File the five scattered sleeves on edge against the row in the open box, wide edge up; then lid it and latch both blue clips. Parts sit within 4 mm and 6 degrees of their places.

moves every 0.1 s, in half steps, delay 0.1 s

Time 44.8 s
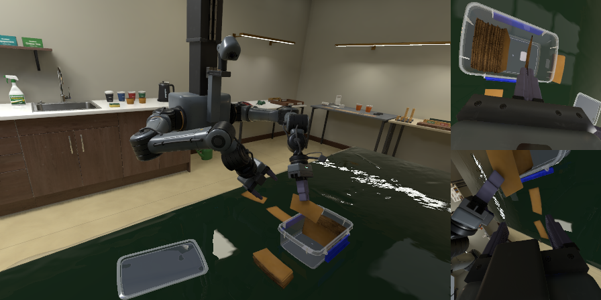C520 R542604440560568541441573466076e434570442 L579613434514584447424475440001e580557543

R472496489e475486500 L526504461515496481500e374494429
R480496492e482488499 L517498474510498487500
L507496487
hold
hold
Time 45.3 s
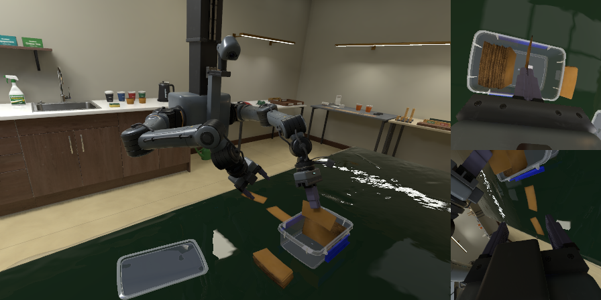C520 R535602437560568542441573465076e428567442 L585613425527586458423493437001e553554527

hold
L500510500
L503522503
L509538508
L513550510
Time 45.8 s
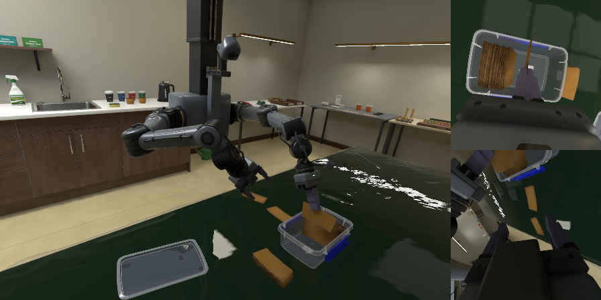C520 R536603437560568542441573465076e428567442 L585616426528586458423494437001e554555527

L513560510
L510562510
L510556510
L510548507
L507536504
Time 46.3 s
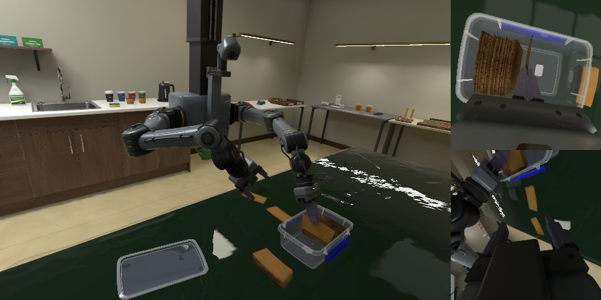C520 R536603437560568542441573466076e428567442 L588631428528586458423494437001e562562530

L503524503
L501514501
L501508501
hold
hold
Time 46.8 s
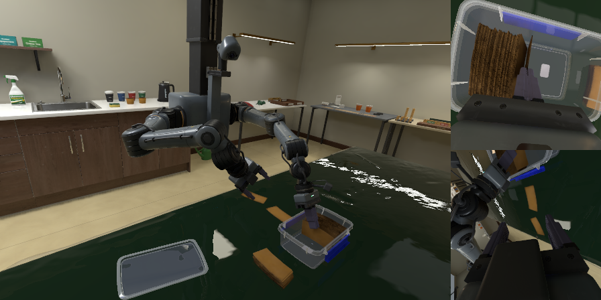C520 R536603437560568542441573466076e428567442 L590637429527586458423494437001e564565531

L500500500500498500511
hold
hold
hold
hold
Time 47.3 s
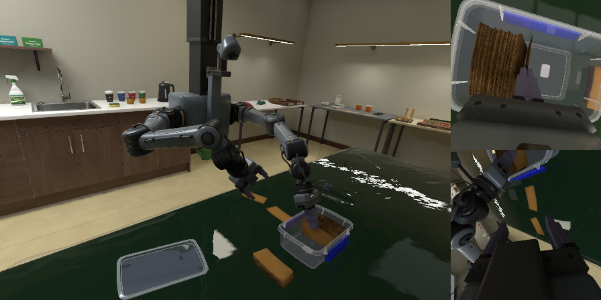C520 R536603437560568542441573465076e428567442 L590637429528586458423494436001e563565531

hold
hold
R504504504491492497500 L500494500
R509510511480482495500 L500488500
R516518521466466492500 L501478499
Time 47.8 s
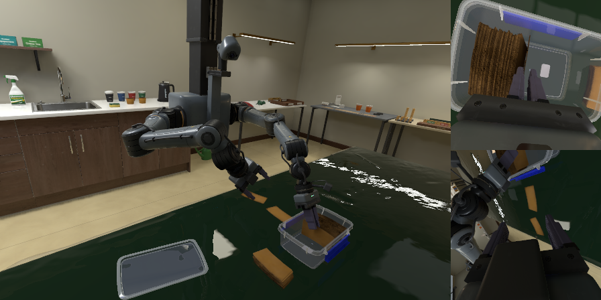C520 R536603438560569541443573462076e429567442 L589637429528586458423494436012e563565531

R522524527455452489500 L503468500
R526528531447442488500 L500458500
R526530534445438488500 L501452501
R526530534446434490500 L500450506
R526530534450432491500 L500452511497502503500
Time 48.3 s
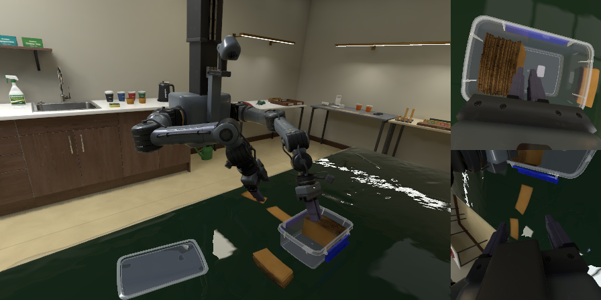C520 R542610445550580535478550417076e437562443 L590627429528586458423494436012e563560531

R527530532452432492500e550468512 L503458528492502509500
R527530535455430495500 L508466549487502513500
R527530535457428495500 L507472565485502516500
R526530534460426498500 L505476569485502519500
R525530532462424499500 L504478571483504520500
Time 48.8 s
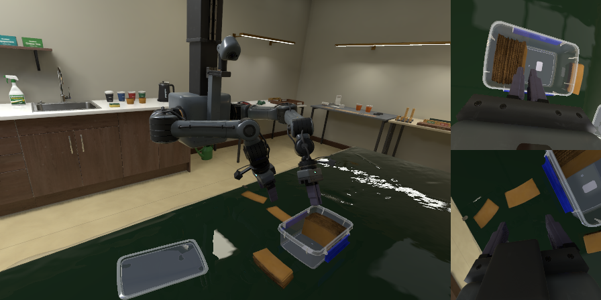C520 R549618454535590525542509409076e451555446 L591617439520584450423482438012e583554547

R525528532463424501500 L504478573483504520500
R526528534466422503500e567468537 L505480575485504521500e561510604
R526528534469422506500e571468544 L504480573486504523500
R525528532473422508500e570474548 L505478572485504521500
R525528532476420507500e570476554 L505478572485504521500
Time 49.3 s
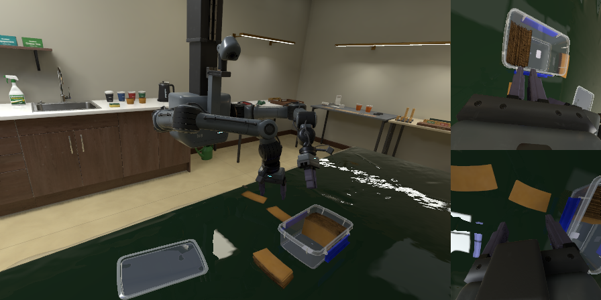C520 R556626463519597514592488462076e469547456 L592610459503578438427459445012e602557575

R525528532478418509500e570482560 L505478572488504521500
R525526532480420512500 L505478572488504521500
R523530528486430512500 L505478569486504520500
R519530521489444509500 L505478564488504519500
R510524513492466506500 L504484548492504514500
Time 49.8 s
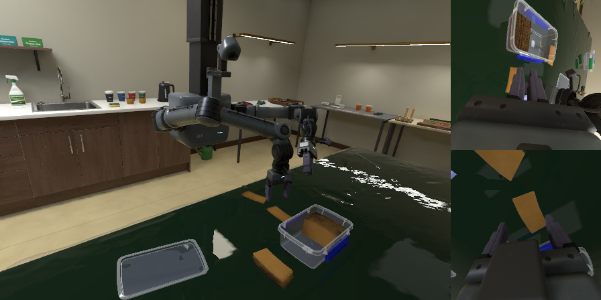C520 R563634472503600503593496536076e488543472 L593604478487568428436439454012e608563603

R503516506497486503500 L500490528495504511500
R500510500499496501500 L500496511
L500498503
R500500500500500500500
hold
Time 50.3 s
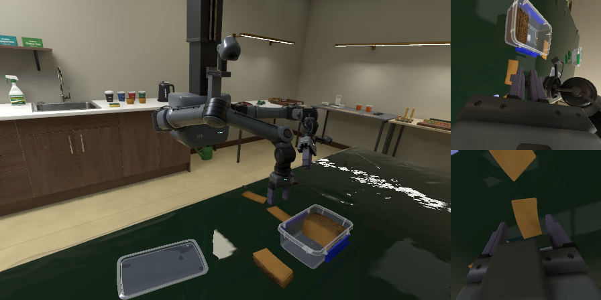C520 R564638473500600500586500551076e493545477 L594601486480563425440432459012e608565613

hold
R500506500
R500516500
R500530500
R500540500
R500544500
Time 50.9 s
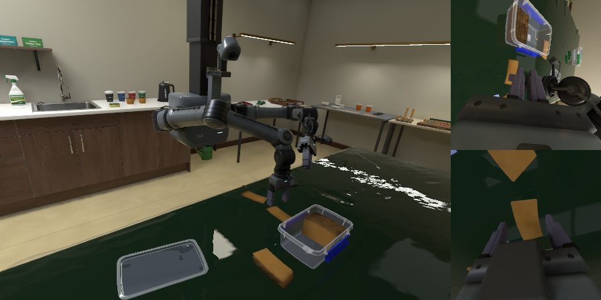C520 R564642473500600500586500551076e493547476 L594601486480563425440432458012e608565613

R500542500
R499532501
R500520500
R501510499
R500506500
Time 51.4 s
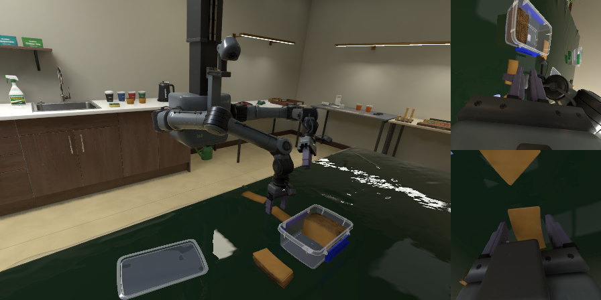C520 R564651474500600500586500551076e495553476 L594601486480563425440432458012e608564613

hold
hold
R500502500500500500482
hold
hold
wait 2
